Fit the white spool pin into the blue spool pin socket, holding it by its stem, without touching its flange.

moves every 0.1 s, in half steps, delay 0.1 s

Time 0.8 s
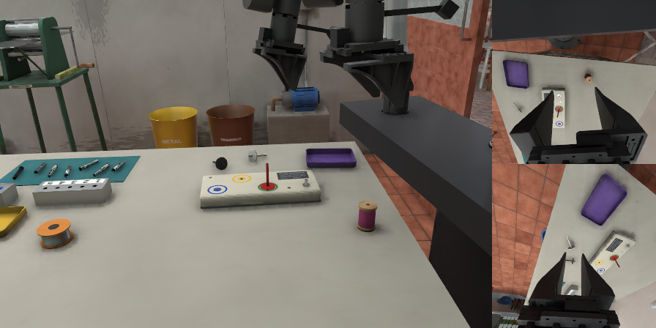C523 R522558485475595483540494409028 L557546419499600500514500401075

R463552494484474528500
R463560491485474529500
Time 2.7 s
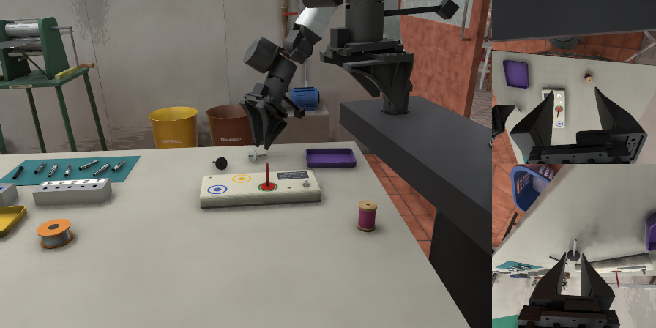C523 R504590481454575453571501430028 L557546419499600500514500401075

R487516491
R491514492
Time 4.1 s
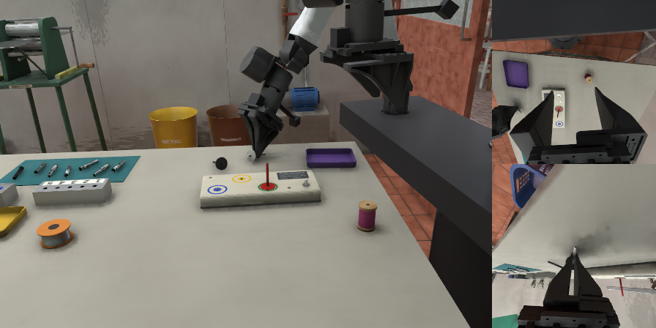C523 R502594480453575454572502431004 L557546419499600500514500401075

R501460498500502497500 L475504513499504526460
R499446492499506492500 L469504518498506533460
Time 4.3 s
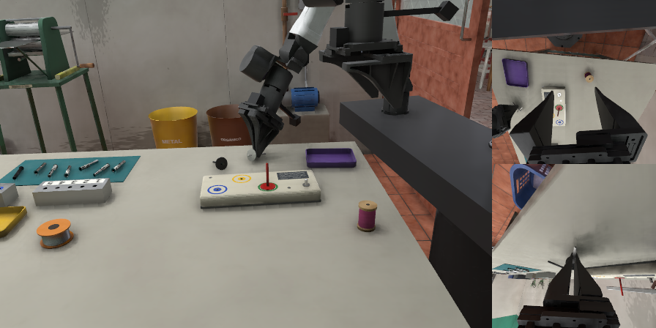C523 R503593480454576454572502430004 L556546420495600500513501401075

R496446486496512486500 L469500518500508534500
R500452476494516479500 L467498519500508534500
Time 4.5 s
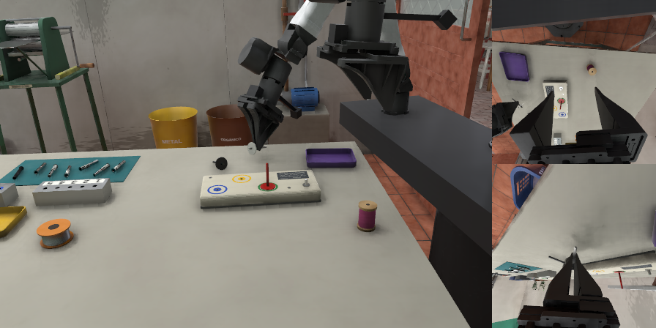C523 R503587479456577455569498428004 L552547422482598500510501400069

R505460470494520471500 L469498521501508535460
R503462466493522468500 L468498522500508537472
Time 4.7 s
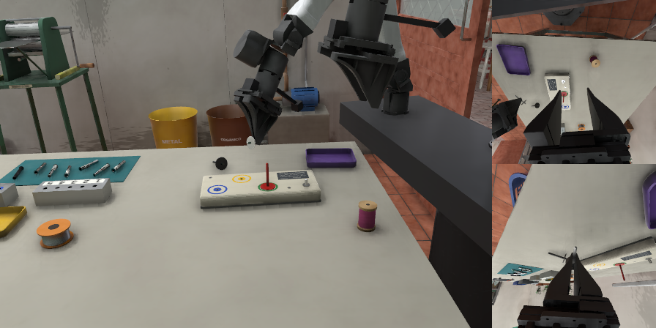C523 R503584477459579455566492425004 L550547423474596500508502400036

R502468464492524467500 L469500521498508536500
R503474466493524465500 L469500521500506534500
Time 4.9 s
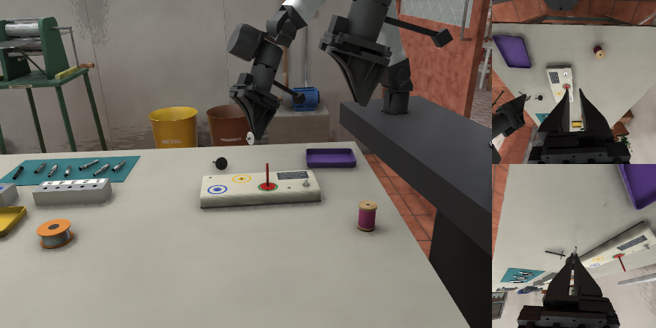C523 R503579473465583456557481420004 L546547426460592501505503400019

R508478467495524464500 L469500521500506534500
R509476465493522462500 L469500521500508534500
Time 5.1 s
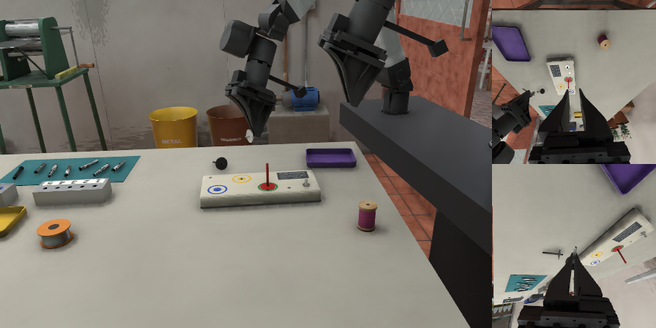C523 R503578470470585457550475417004 L544547427453588501503503400019

R512476465492522464500 L469500521498508536500
R509476465492524464500 L469500521498508536500
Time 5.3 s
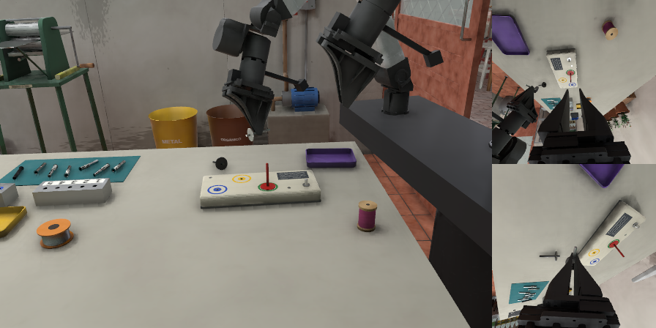C523 R504576467477587457540468414004 L541547429443582502500503400019

R509478465492524464500 L469498521498508536500
R507480464492524464500 L467496519500508537500
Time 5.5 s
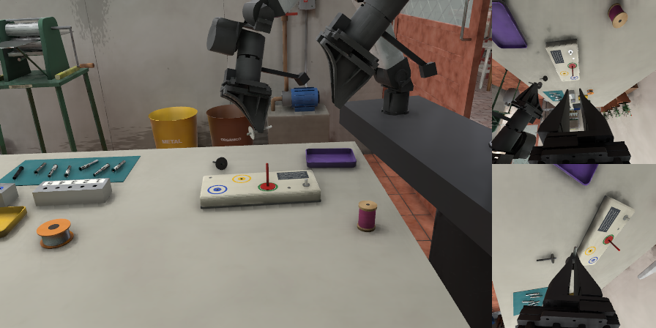C523 R505573464485588455526460412004 L537548432432573503497502400019

R507482464492522464500 L467494519501508535500
R506484466492522464500 L469494521500508534500
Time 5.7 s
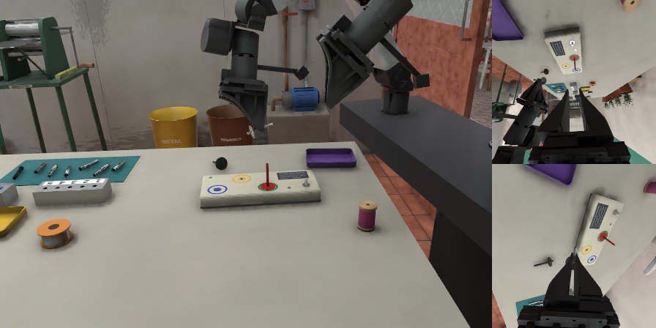C523 R506571461490588454517456412004 L535548433426567505495502400019

R506484466492524464500 L468494522498508536500
R506484466492524464500 L469496521498508536500
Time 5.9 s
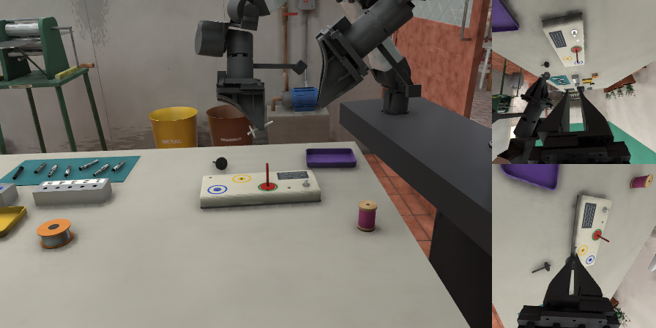C523 R506570458497588452506453412004 L532547435419559507493501400019

R506484463492524464500 L467498519498508536500
R506486463492522464500 L465500520500508534500
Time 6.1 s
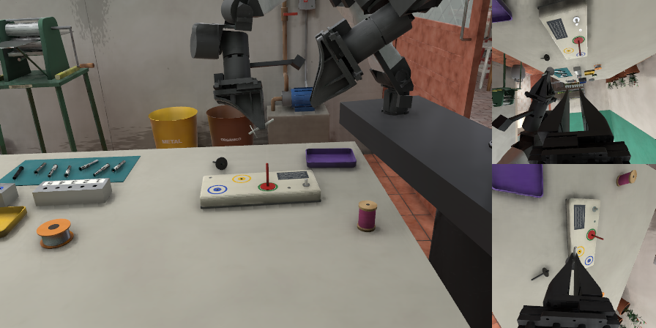C523 R506568455503587450493450414004 L529547437413549508490500400019

R506486463493522462500 L462504523501508535500
R506484466493524462500 L463512524500508534500
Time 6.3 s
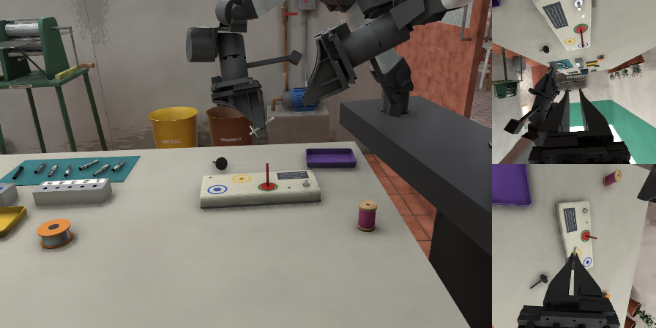C523 R507567451511584447478450416004 L524547440407536511487499401019

R506484466493524462500 L466518521497506531500
R508484467492524464500 L472516518496506529500
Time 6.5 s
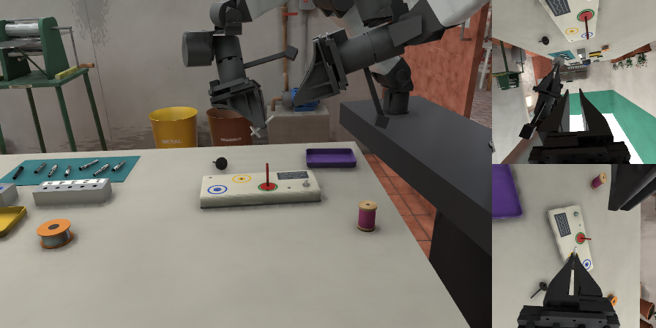C523 R507565449515582444468451419004 L522548441405528513486498401019

R506484466492522467500 L474512515498504524500
R505488473494518471500 L482510511498504517500
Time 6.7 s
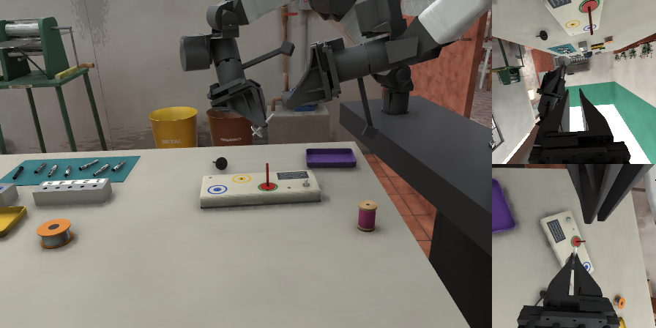C523 R508564446520578441457453423004 L519549443403519514485495401019

R503490479496514478500 L489508509500504513500
R502494486496508486500 L496506505
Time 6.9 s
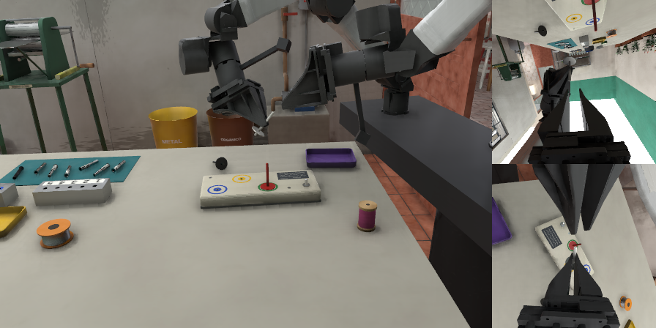C523 R508563443523575438448456427004 L517549444402514515484495401019

R502496491498504493500 L497506503
hold
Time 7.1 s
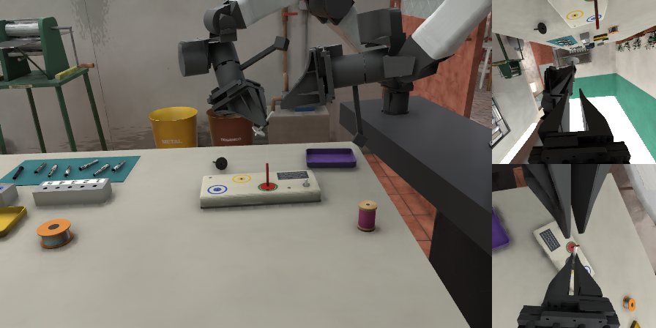C523 R508562442524574437445457428004 L517549444402512516483495402019

hold
hold
L486504501500498500500
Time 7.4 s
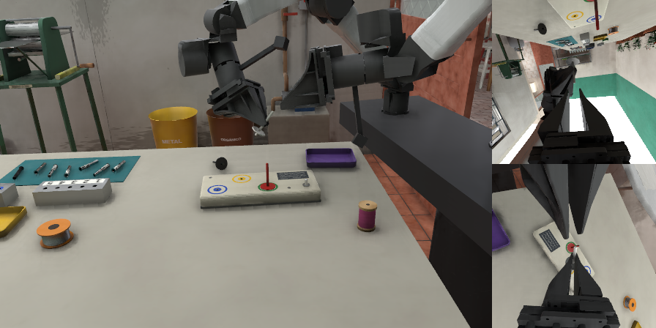C523 R508562442524574437445457429004 L517549444402512516483494402019

L473506503501496498500
L469512505503496500500
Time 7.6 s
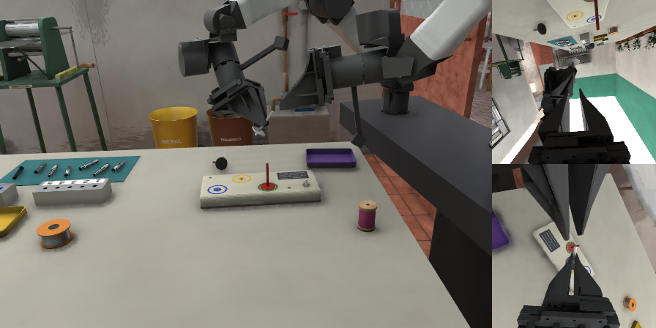C523 R508562442524574437445457429004 L516550444402512515484495401019

L473518503
L479520500
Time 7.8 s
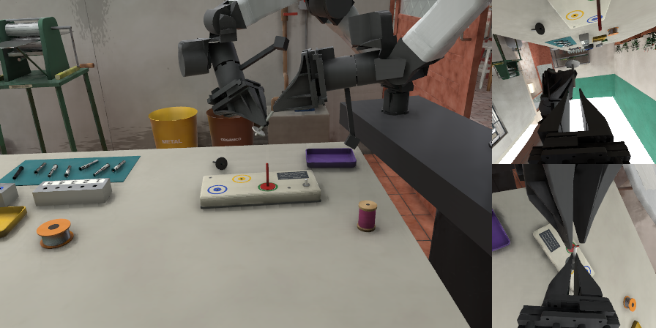C523 R508562442524574437445457429004 L512552445402512514485495401019

L483514501
L489506501
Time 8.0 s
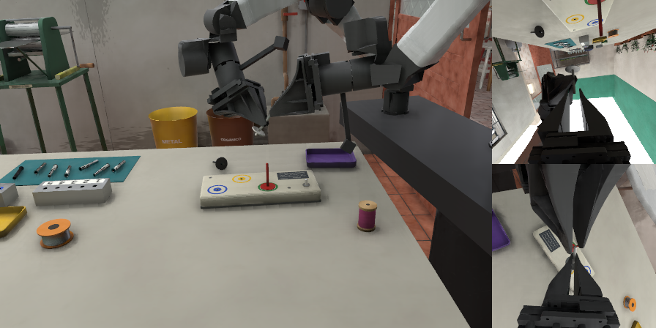C523 R508562442524574437445457429004 L511553445402512514486495401019

hold
hold
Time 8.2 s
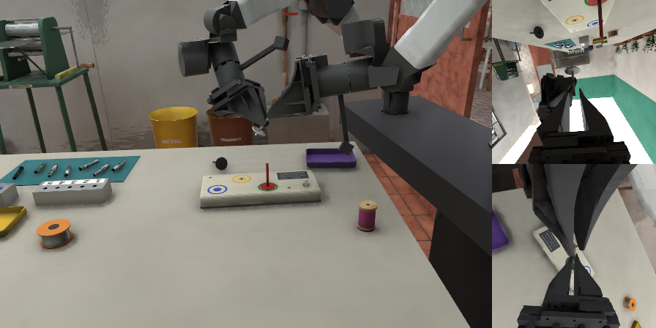C523 R508562442524574437445457429004 L511553445402512514486495401019

hold
L496500502500500500481
hold
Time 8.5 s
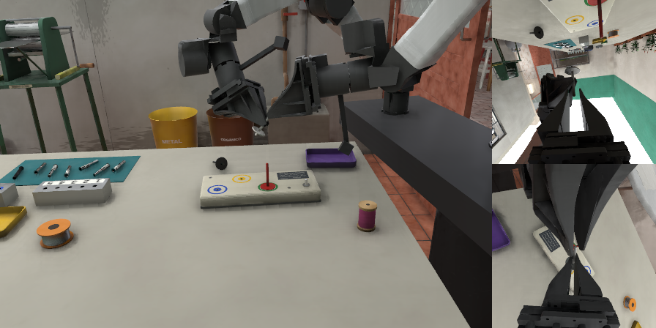C523 R508562442524574437445457429004 L511553445402512514486495401006

hold
L499502502
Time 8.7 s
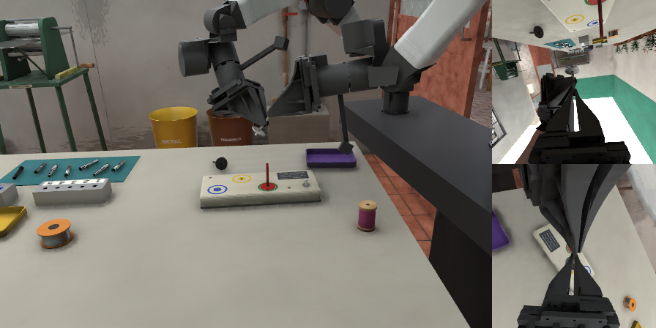C523 R508562442524574437445457429004 L511553445402512514486495401004

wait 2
R503500497500500497513
hold
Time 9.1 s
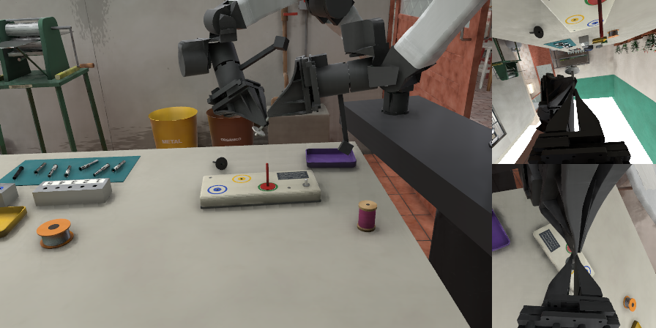C523 R508562442524574437445457429016 L511553445402512514486495401004

hold
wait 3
R491490511 L494504500501500498500
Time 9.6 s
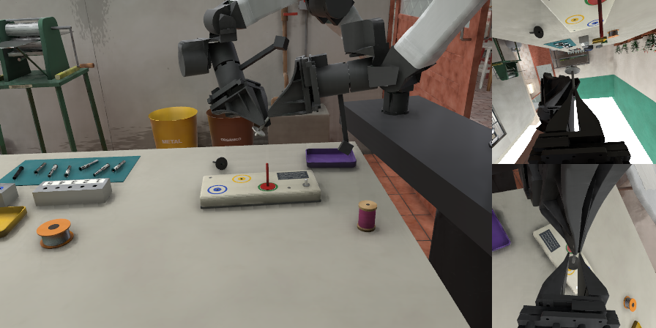C523 R508562442524574437445457429017 L511553445402512514486495401004

R479482524500502497500 L490504499501500496500
R473480532500504500500 L482508493499500489500
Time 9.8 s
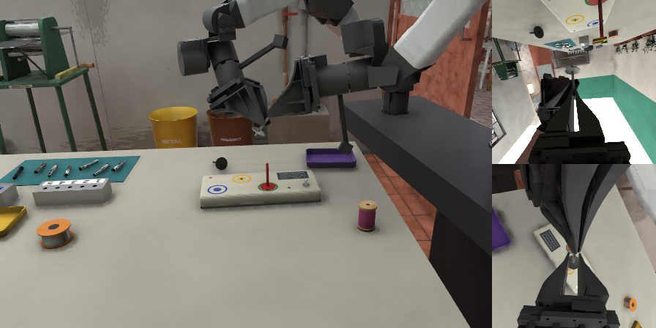C523 R507560444524574437444457429017 L510553445402513514486496401004

R474486536500508500500 L472512486497502482500
R479494537502510501500 L459518480497502473500
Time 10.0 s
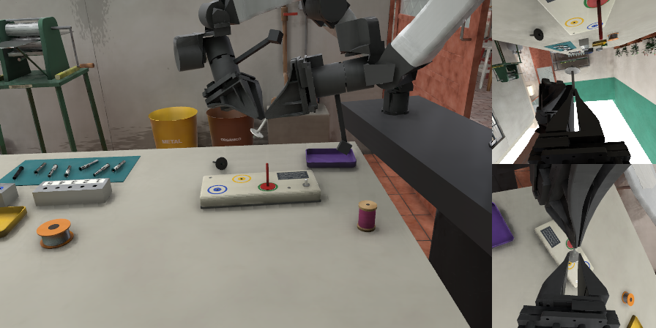C523 R505559447523574437443457429017 L508554444402517514485496401004

R484502537503512503500 L448518474498502466500
R490504536503514503500 L440516469499502462500
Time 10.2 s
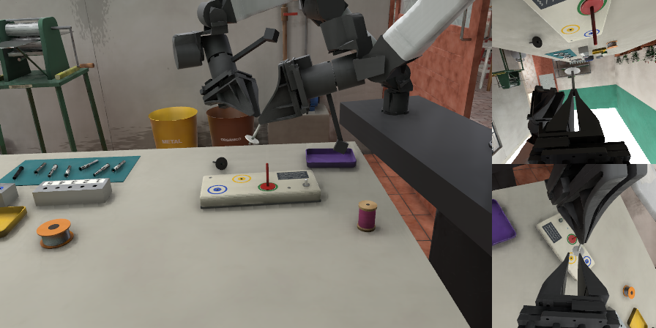C523 R503559450521574436441458431017 L504556442405526514484496401004

R490504536505516504540 L436520463498502456500
R486504535503516505540 L436528463498502456500
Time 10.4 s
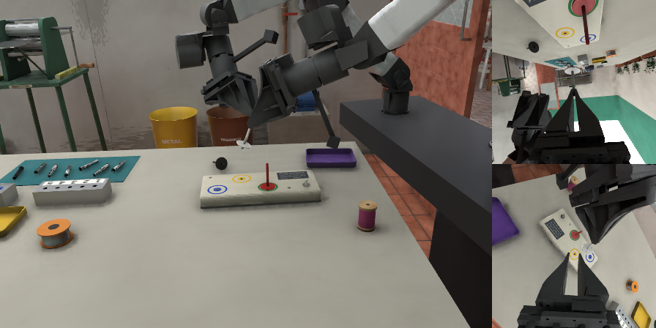C523 R502560453518575436438458434017 L499557439409538515482497402004

R485504532503516505540 L441534467497502458500
R488504529505514504535 L448542471496502462500
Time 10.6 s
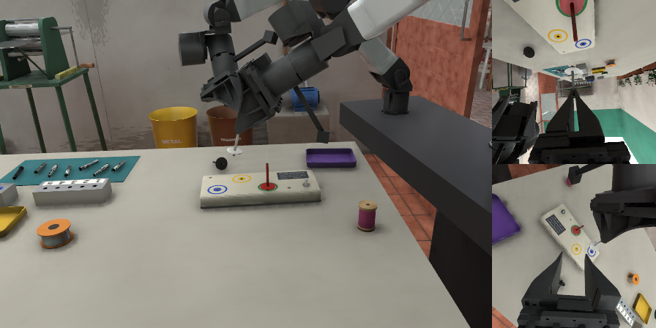C523 R500561457512576436435458437058 L491561436417553516481499402004

R490502523505512504500 L457546473496500470500
R491500516 L470544477498500477500
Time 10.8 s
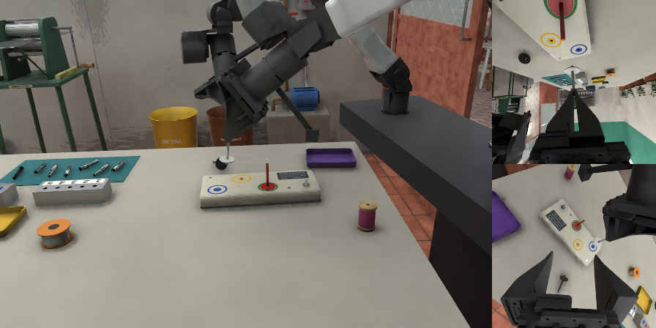C523 R500561459510577437433458439075 L488563434421560516480500402004

L479538482499500483500
L488526490
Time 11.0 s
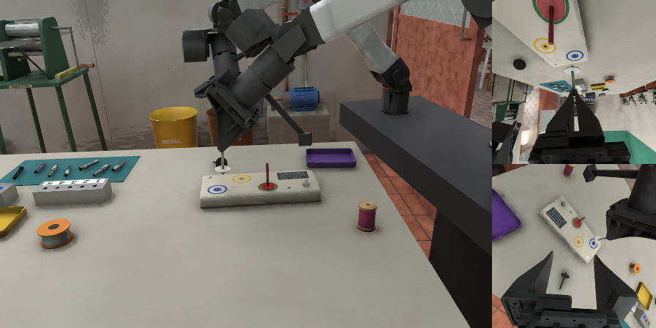C523 R499562460508577437432458440075 L485567432425565516480501402004

R497496503 L493516496500500494500
hold
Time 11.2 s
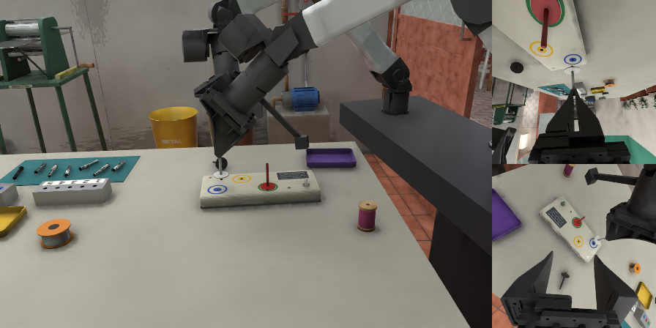C523 R499562460508577437432458440075 L484569431427567516480501402004

hold
hold
